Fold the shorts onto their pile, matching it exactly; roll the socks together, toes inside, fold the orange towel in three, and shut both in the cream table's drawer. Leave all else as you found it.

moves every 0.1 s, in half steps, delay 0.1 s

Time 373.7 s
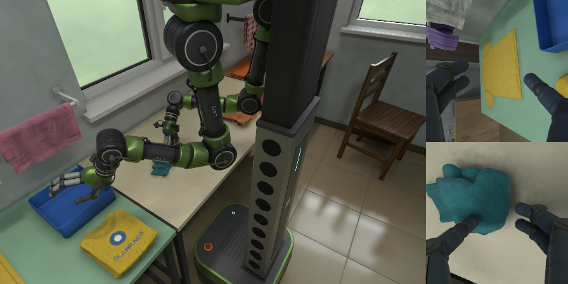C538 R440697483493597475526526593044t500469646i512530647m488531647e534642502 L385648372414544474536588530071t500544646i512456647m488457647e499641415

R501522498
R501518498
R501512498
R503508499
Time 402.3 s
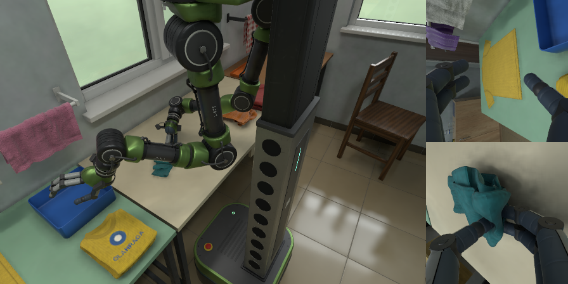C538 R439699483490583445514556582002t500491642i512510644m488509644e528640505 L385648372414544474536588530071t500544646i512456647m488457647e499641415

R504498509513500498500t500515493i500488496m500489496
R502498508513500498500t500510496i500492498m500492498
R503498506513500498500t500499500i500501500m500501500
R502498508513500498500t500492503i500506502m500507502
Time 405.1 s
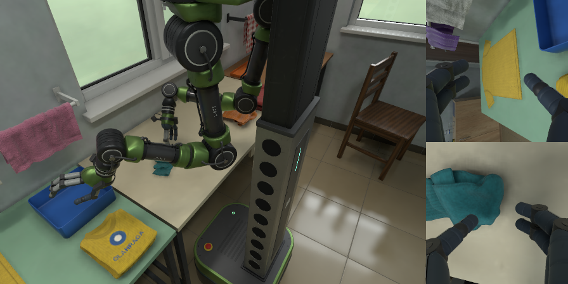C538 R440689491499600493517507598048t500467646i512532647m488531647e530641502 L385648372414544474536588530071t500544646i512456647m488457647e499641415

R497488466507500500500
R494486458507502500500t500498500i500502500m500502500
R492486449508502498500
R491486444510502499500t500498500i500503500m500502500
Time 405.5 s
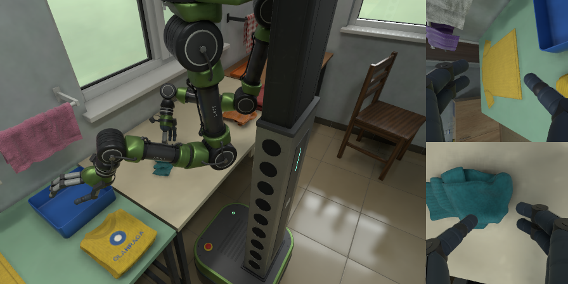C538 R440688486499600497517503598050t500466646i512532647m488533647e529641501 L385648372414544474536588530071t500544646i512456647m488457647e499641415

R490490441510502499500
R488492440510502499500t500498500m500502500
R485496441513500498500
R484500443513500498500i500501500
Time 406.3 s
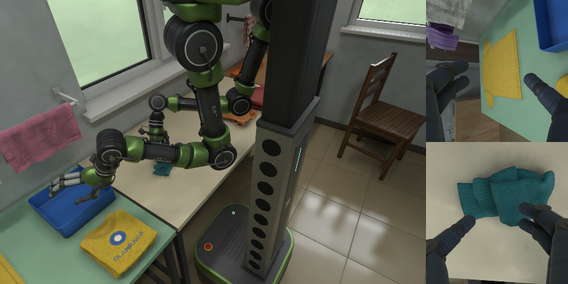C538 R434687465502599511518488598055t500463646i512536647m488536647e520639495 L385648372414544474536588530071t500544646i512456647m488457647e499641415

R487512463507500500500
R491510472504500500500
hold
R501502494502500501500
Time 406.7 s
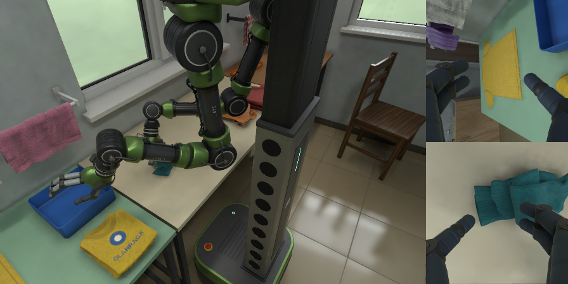C538 R431689457503599517518483597057t500463646i512537647m488536647e515637491 L385648372414544474536588530071t500544646i512456647m488457647e499641415

hold
hold
hold
R502502501
R503508502497500501500
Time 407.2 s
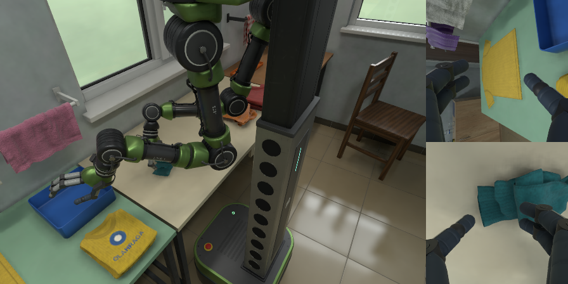C538 R431690457503598517519482597057t500463646i512537647m488536647e515637490 L385648372414544474536588530071t500544646i512456647m488457647e499641415

R506514501495498501500
R508518502493498500500i500499500
R508522502493498500500
R508526502492498502500t500501500m500499500
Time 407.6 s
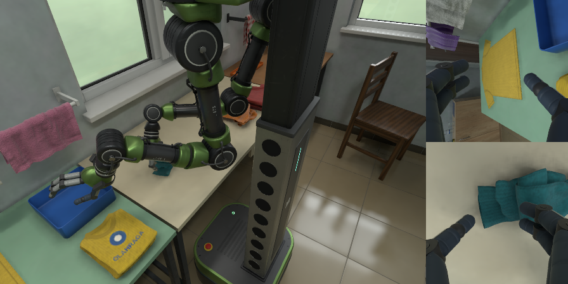C538 R432692457503599515518485597057t500463646i512537647m488536647e516637491 L385648372414544474536588530071t500544646i512456647m488457647e499641415

R506528501492498502500
R505528503493500500500
R504526505495500501500
R504526505495500501500
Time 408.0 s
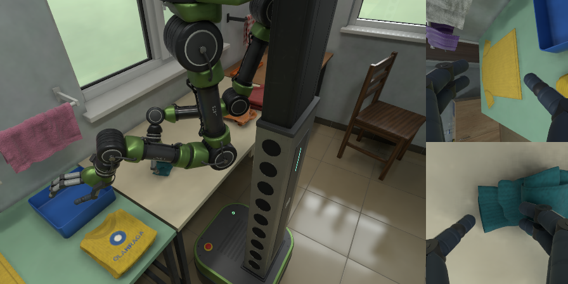C538 R432698457502600510517490598056t500463646i512536647m488536647e518638492 L385648372414544474536588530071t500544646i512456647m488457647e499641415

R504526505
R502524504497500501500
R503518502497500501500
R502512501497500501500
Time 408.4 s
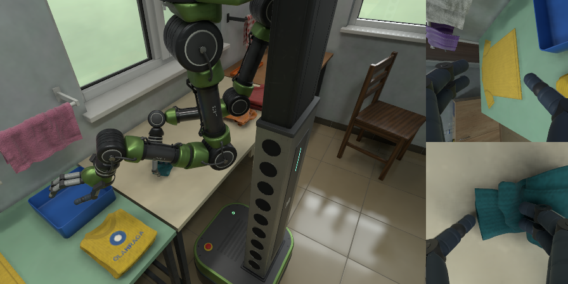C538 R433703458501600507517492598055t500463646i512536647m488536647e518638493 L385648372414544474536588530071t500544646i512456647m488457647e499641415

R503508502
hold
Ri500501500
Rm500501500
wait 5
Rt500499500
Rt500502500i500500501m500499500
R504504505t500506499i500496500m500496500
R503504506t500512497i500491499m500491498
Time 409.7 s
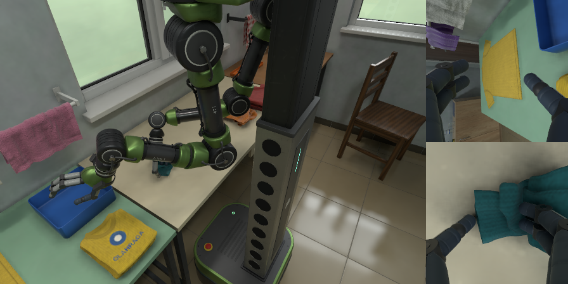C538 R432703458501600507517493598055t500463646i512535646m488536647e518638493 L385648372414544474536588530071t500544646i512456647m488457647e499641415

R504504509t500521494i500484497m500484497
R505504507500500500500t500527491i500478495m500477495
R505502507t500520494m500482496
R503502506t500510498i500488498m500488498
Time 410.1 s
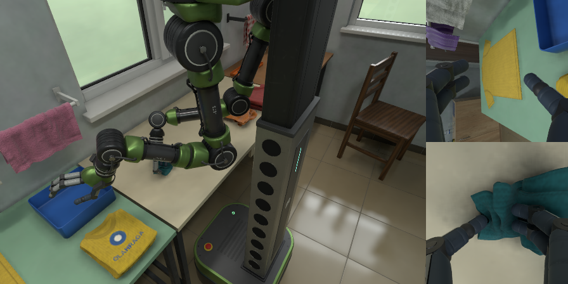C538 R433704459501600507517493598022t500483641i512522644m488522644e518638493 L385648372414544474536588530071t500544646i512456647m488457647e499641415

R503500506500500500500t500499503i500496501m500496501
R503500506503500499500t500496504i500500502m500500502
R503500506t500492504i500504502m500504502
R503502506t500489505i500507503m500508503
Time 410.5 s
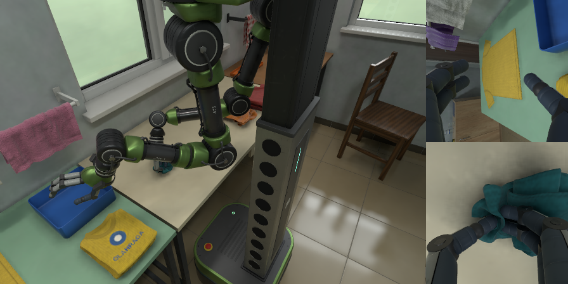C538 R433704460501600508517492598004t500491640i512512643m488512643e519638494 L385648372414544474536588530071t500544646i512456647m488457647e499641415

R503502506t500488504i500509503m500509503
R505502507503500499500t500493503i500506503m500506503
R505502507t500495502i500506503m500505502
R505504507503500499500t500498501i500503502m500502501
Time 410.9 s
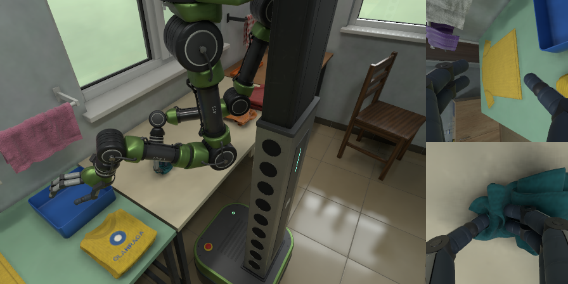C538 R433703461502600509517491598021t500480645i512518645m488518646e519638494 L385648372414544474536588530071t500544646i512456647m488457647e499641415

R504504509503500499500t500508497i500496499m500494498
Rt500517494i500488496m500487496
R505504507504500500500t500524489i500482493m500481493
R503502506t500520490i500483494m500483493
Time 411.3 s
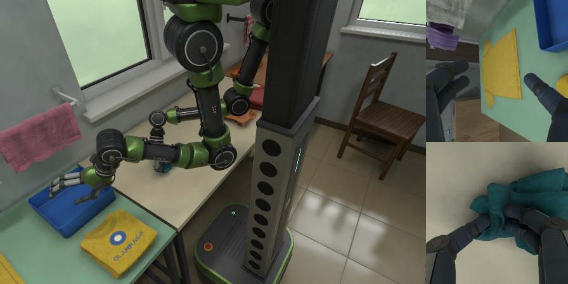C538 R433704462502599511517489598005t500490641i512513644m488512644e519638494 L385648372414544474536588530071t500544646i512456647m488457647e499641415

R504500505504500500500t500515492i500486495m500486494
R504500505m500486494
R502500504503500499500i500487495
R502502504m500486495
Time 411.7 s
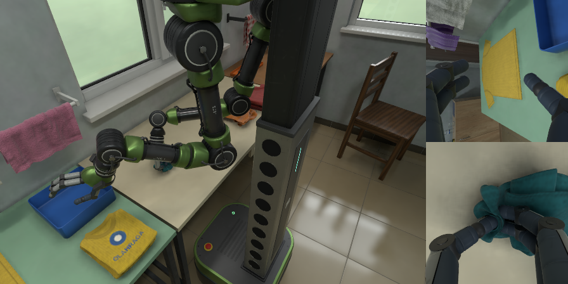C538 R433704463502599513517487598000t500492640i512509643m488510643e519638494 L385648372414544474536588530071t500544646i512456647m488457647e499641415

Rt500516492
hold
Ri500487495m500486494
hold
Rt500517491
hold
Ri500487494m500485494
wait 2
R503496502497500501500i500486494
R503488502495502501500
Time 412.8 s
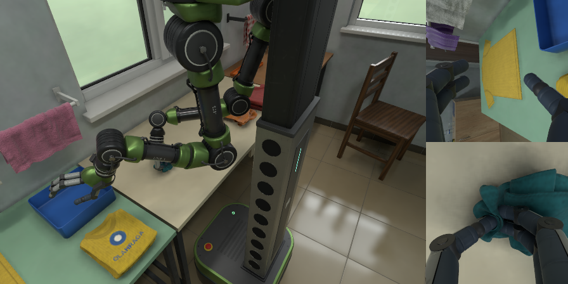C538 R433704463502599513517486598000t500492641i512509644m488509644e519638494 L385648372414544474536588530071t500544646i512456647m488457647e499641415

R501478503490506501500t500518491
R501470503487508502500
R501462503484508504500m500485493
R502458501482508503500
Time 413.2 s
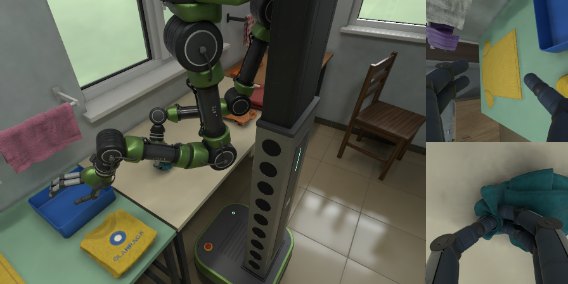C538 R433700463502600508520492598000t500492642i512509644m488508644e520639495 L385648372414544474536588530071t500544646i512456647m488457647e499641415

R501456503485508505500t500518490i500485493
R501456503487508506500
R501458505491508508500
R501458505491508508500
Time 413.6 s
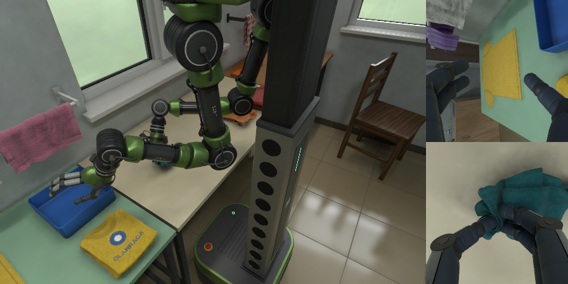C538 R433693463499600499525502597000t500492642i512509644m488508644e523639496 L385648372414544474536588530071t500544646i512456647m488457647e499641415

R501458505492506507500t500500501i500499500m500498500
R503462506493506505500t500509496i500492497m500491497
R501470505494506506500t500518490i500484493m500484492
R502478504t500495503i500504502m500503502
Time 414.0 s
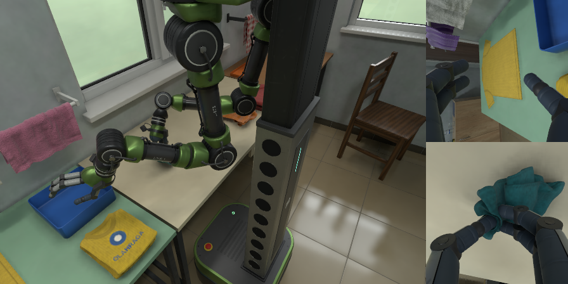C538 R433685465494600493529509595000t500492642i512509644m488508645e527640498 L385648372414544474536588530071t500544646i512456647m488457647e499641415

Rt500504499i500496499m500495499
Rt500514493i500489495m500488495
Rt500499502i500499501m500499501
Rt500498501i500501501m500500501
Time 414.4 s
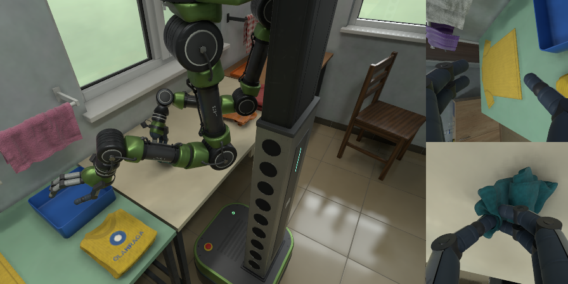C538 R433683465492599492530510595000t500491643i512509645m488508645e527640498 L385648372414544474536588530071t500544646i512456647m488457647e499641415

R502498501t500508497i500493498m500492497
Rt500502501i500497500m500496500
Rt500500501i500496500m500496500
Rt500502499i500497499m500497499
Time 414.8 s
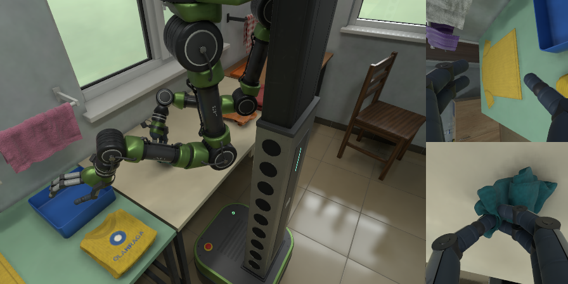C538 R433683465492599492530510595001t500490644i512509646m488508646e527640498 L385648372414544474536588530071t500544646i512456647m488457647e499641415

Rt500515493i500488495m500487494
Rt500524486i500481490m500480489
Rt500526485i500480489m500479488
Ri500480490m500479489
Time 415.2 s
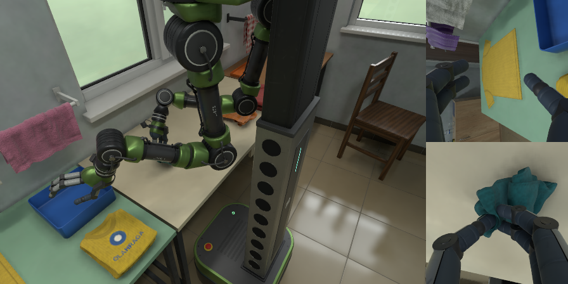C538 R433683465492599492530510595000t500491645i512508646m488506646e527640498 L385648372414544474536588530071t500544646i512456647m488457647e499641415

hold
Rt500524486
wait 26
R502488501498502503500
R502474501494504506500
R503458502490506513500
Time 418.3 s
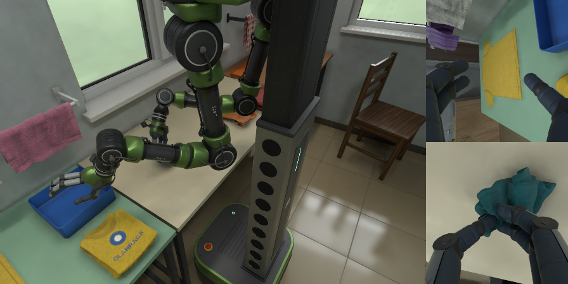C538 R432682465491599491531511594000t500491644i512507646m488506646e527640498 L385648372414544474536588530071t500544646i512456647m488457647e499641415

R502446501487508515500
R501434503485510519500
R498426503482512520500
R496422502481512521500
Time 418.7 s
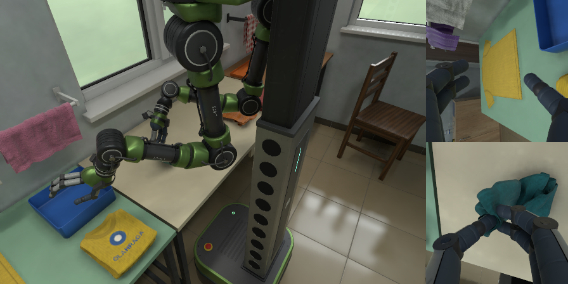C538 R432670465479596483535524591000t500491644i512507646m488506646e533641499 L385648372414544474536588530071t500544646i512456647m488457647e499641415

R495422501481512521500
R496422500483514522500
R493422500483514522500
R492424498482514520500
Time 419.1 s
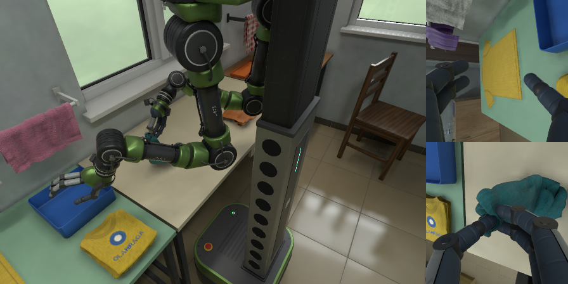C538 R430656465465590474538539584000t500491644i512507646m488505646e538642500 L385648372414544474536588530071t500544646i512456647m488457647e499641415

R489424498483512518500
R488424497483512518500
R486424496485512519500
R486424496484514521500
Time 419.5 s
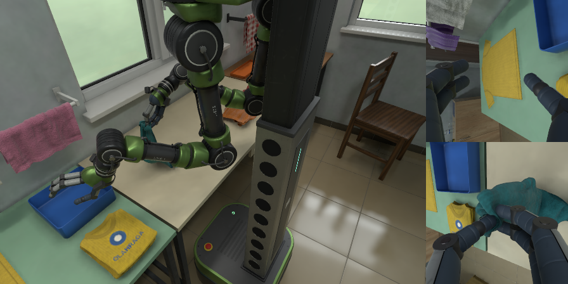C538 R427642464453582468539552576000t500491644i512506646m488505646e538642500 L385648372414544474536588530071t500544646i512456647m488457647e499641415

R486424496484514521500
R487424495483512518500
R487424495484512516500
R486424496487512515500
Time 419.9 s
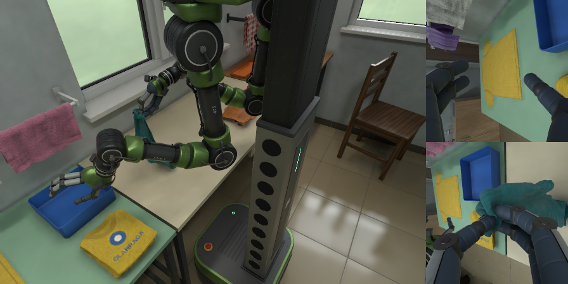C538 R424628464441573465539564567000t500491644i512506646m488505646e538642500 L385648372414544474536588530071t500544646i512456647m488457647e499641415

R488424497489512515500
R489424496490510513500
R489424496489510512500
R490428497489510512500
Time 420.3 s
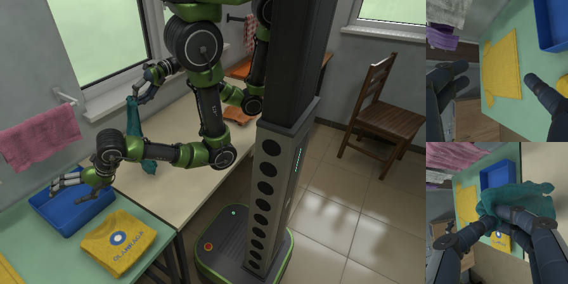C538 R421616463434566464538570561000t500491644i512506646m488505646e535642499 L385648372414544474536588530071t500544646i512456647m488457647e499641415

R491436499491508511500
R494448499492506509500
R497460498493506508500
R498476499
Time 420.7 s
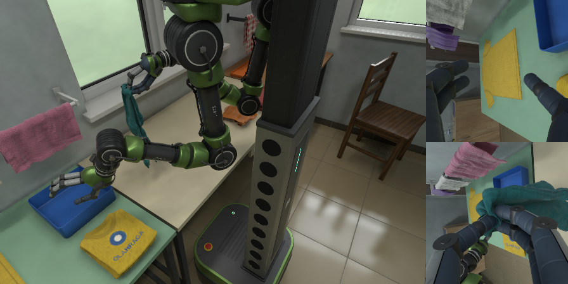C538 R419604463428559464536576554000t500491644i512506645m488505646e530641499 L385648372414544474536588530071t500544646i512456647m488457647e499641415

hold
hold
hold
hold
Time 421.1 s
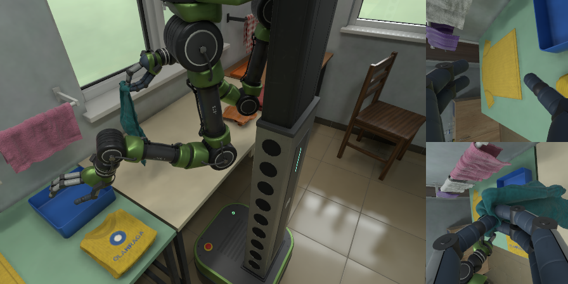C538 R419603463427559465536577553000t500491644i512506645m488505646e530641499 L385648372414544474536588530071t500544646i512456647m488457647e499641415

hold
hold
hold
hold
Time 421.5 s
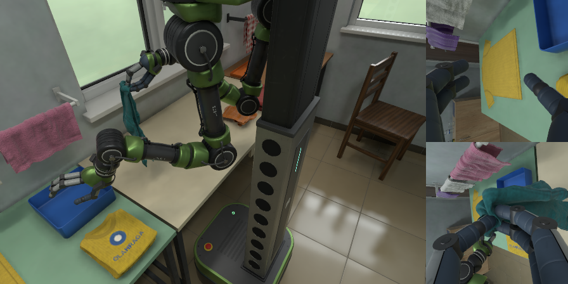C538 R419603463427559465536577553000t500491644i512506645m488505646e530641499 L385648372414544474536588530071t500544646i512456647m488457647e499641415

hold
hold
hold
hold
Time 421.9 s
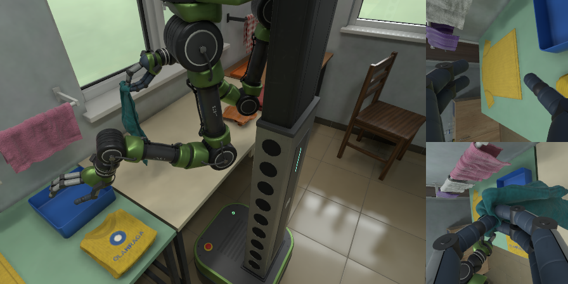C538 R419603463427559465536577553000t500491644i512506645m488505646e530641499 L385648372414544474536588530071t500544646i512456647m488457647e499641415

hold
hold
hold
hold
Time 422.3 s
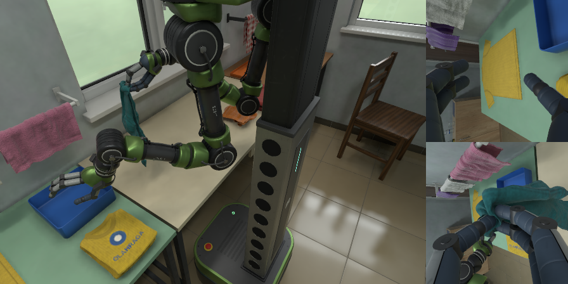C538 R419603463427559465536577553000t500491644i512506645m488505646e530641499 L385648372414544474536588530071t500544646i512456647m488457647e499641415

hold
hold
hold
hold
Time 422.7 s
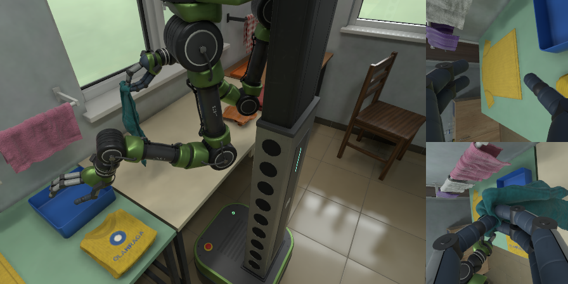C538 R419603463427559465536577553000t500491644i512506645m488505646e530641499 L385648372414544474536588530071t500544646i512456647m488457647e499641415

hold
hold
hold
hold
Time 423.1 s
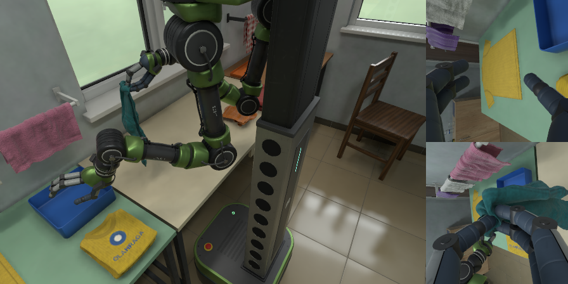C538 R419603463427559465536577553000t500491644i512506645m488505646e530641499 L385648372414544474536588530071t500544646i512456647m488457647e499641415

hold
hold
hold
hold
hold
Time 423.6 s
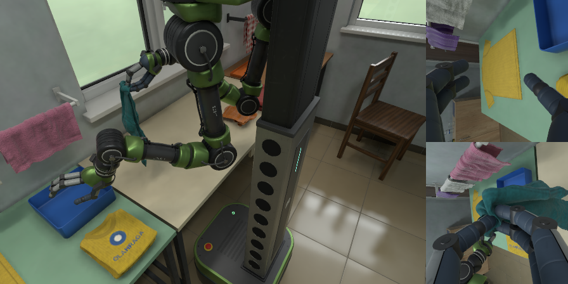C538 R419603463427559465536577553000t500491644i512506645m488505646e530641499 L385648372414544474536588530071t500544646i512456647m488457647e499641415

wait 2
R509504508
R514508515501500498500
R521516528
R526524538502500497500
R531530546502500497500
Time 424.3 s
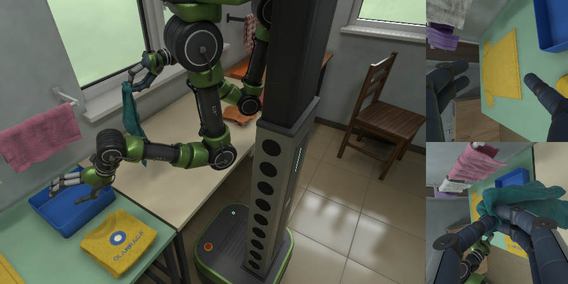C538 R420604465428559465536576554000t500491644i512506645m488505646e532641499 L385648372414544474536588530071t500544646i512456647m488457647e499641415

R533536547502500497500
R533540547502500497500
R531544546501500494500
R530546545501500494500
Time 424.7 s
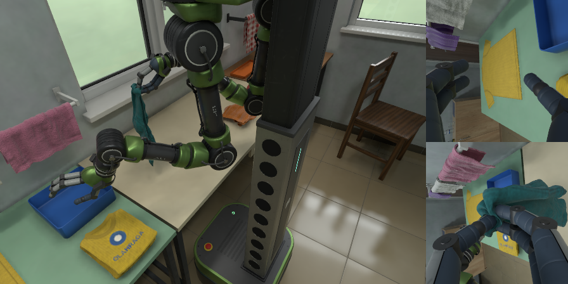C538 R426611473429561465538575554000t500491644i512506645m488505646e541642500 L385648372414544474536588530071t500544646i512456647m488457647e499641415

R530548545501500494500
R530550545503500495500
R531550543503500495500
R529552542503500495500
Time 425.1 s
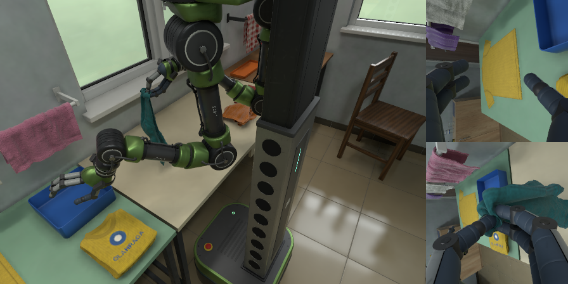C538 R431620482431564466541573555000t500491644i512506646m488505646e549642500 L385648372414544474536588530071t500544646i512456647m488457647e499641415

R529552542501498494500
R528550544502498492500
R528550544502500492500
R528550544504500493500
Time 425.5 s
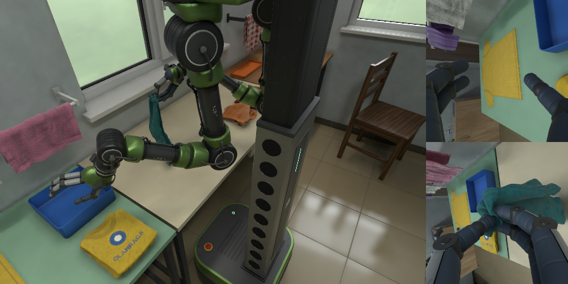C538 R436631491435568466543570556000t500491644i512506646m488505646e556642497 L385648372414544474536588530071t500544646i512456647m488457647e499641415

R529548542504500493500
R529550542503500490500
R528548544503500490500
R528550544504498489500
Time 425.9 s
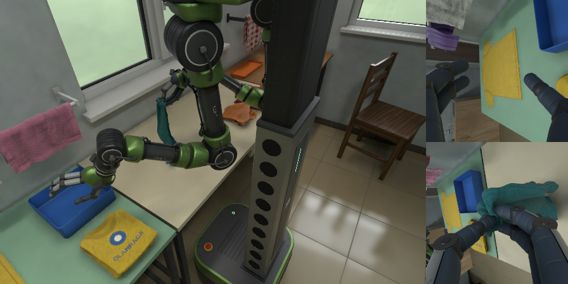C538 R441640498438571467547567558000t500491644i512506646m488505646e559641495 L385648372414544474536588530071t500544646i512456647m488457647e499641415

R528550544504498489500
R528550544503500490500
R529550542503500490500
R529548542503500490500
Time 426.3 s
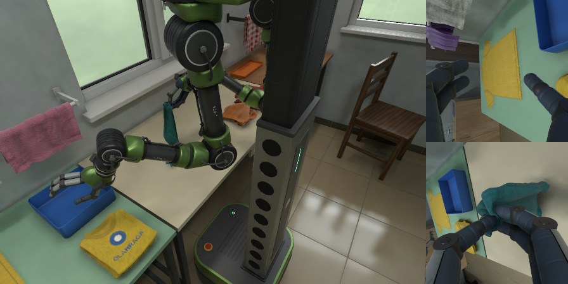C538 R446649507443576469550563559000t500492644i512506646m488505646e559641493 L385648372414544474536588530071t500544646i512456647m488457647e499641415

R526548543503498490500
R526550543503498490500
R526550543504498489500
R529550542504500489500
